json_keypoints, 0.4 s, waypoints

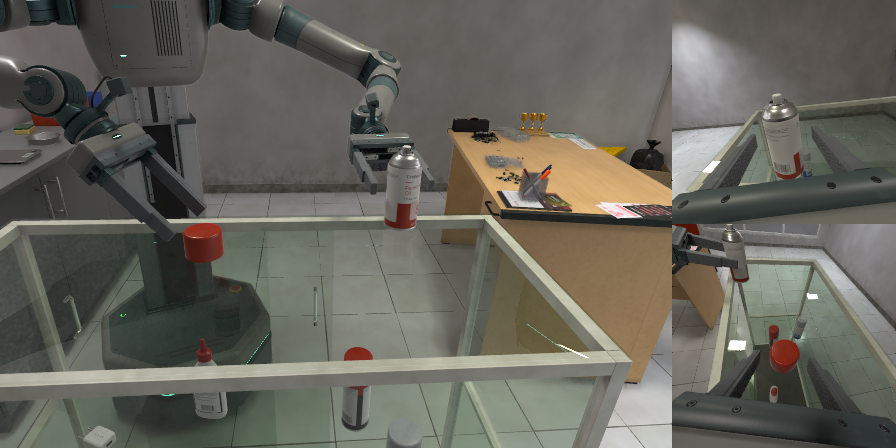R 716 -43 940, 43 56 -71, 79 -62 -1, 85. L 759 339 957, 95 -24 -21, -25 -97 0, 98. Camera 1392 -116 1233, -81 41 -42, 44 90 2
{"right": {"points": [664.1, -110.6, 1024.8, 674.6, -11.0, 940.3, 757.3, -75.7, 939.6]}, "left": {"points": [644.9, 368.2, 981.9, 743.8, 281.9, 956.6, 773.2, 396.2, 956.7]}}

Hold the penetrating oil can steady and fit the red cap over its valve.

{"right": {"points": [681.3, -87.2, 993.9, 692.2, 12.5, 909.6, 774.8, -52.4, 909.0]}, "left": {"points": [669.7, 362.5, 975.7, 768.7, 276.2, 950.2, 798.0, 390.6, 950.4]}}
